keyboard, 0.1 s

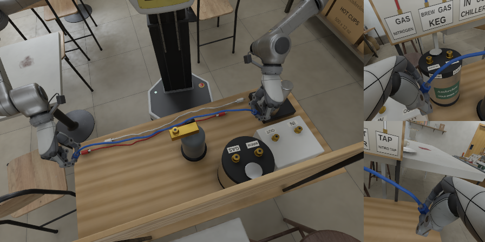R -407 642 211, 39 90 -17, -2 -18 -98, 4, tips 17 36 121, 19 65 122, 7 49 68, -11 47 60. L 210 665 364, -33 92 -19, -34 8 94, 4, tips 18 -37 121, 19 -66 122, 7 -49 68, -11 -47 60. Base. Camera 917, -7 88 46, 100 8 0

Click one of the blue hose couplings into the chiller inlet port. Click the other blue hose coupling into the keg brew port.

R> r1 x4 L> x4 thumb -1 5 3 index -1 -5 4 middle 0 -1 -2 ring 0 -1 -2
